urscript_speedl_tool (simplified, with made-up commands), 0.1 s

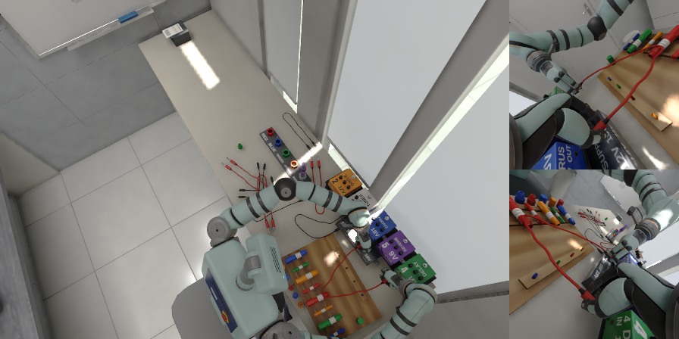R 405 1410 153, -2 100 -1, -50 0 87, 9, tips 13 29 104, 18 50 105, 3 50 105. L 324 1411 293, -1 100 -1, -47 0 88, 8, tips 13 -28 105, 18 -49 105, 4 -49 105. Base. Camera 1509, -8 90 42, 100 8 0

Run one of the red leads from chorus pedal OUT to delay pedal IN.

right: speedl(in_tool([0.000, 0.000, 0.000, 0.00, 0.00, 0.00]), a=5)
right: rq_move(255)
right: set_thumb([0.000, 0.000, 0.000])
right: set_index([0.000, 0.000, 0.000])
right: set_middle([0.000, 0.000, 0.000])
left: speedl(in_tool([-0.014, 0.005, 0.007, 0.00, 0.00, 0.09]), a=5)
left: rq_move(255)
left: set_thumb([0.000, 0.000, 0.000])
left: set_index([0.000, 0.000, 0.000])
left: set_middle([0.000, 0.000, 0.000])
set_base([0.000, 0.000, 0.00])
